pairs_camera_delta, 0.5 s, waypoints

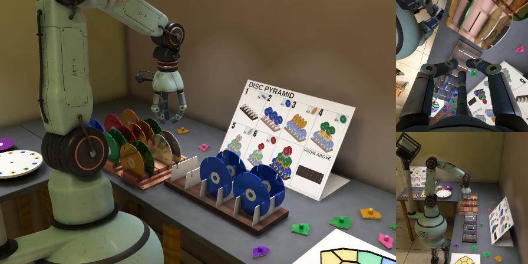R -91 -43 1322, -2 92 38, 71 -26 66, 19, tips 0 -17 147, 16 9 147, -15 9 147. Base. Camera 687, 1 -92 -38

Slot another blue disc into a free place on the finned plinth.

position x=-152 y=-34 z=+123 rotation rx=+1.3 ry=-0.3 rz=+0.9 grip=-1 index index_x=+0 index_y=+0 index_z=+0 middle middle_x=+0 middle_y=+0 middle_z=+0
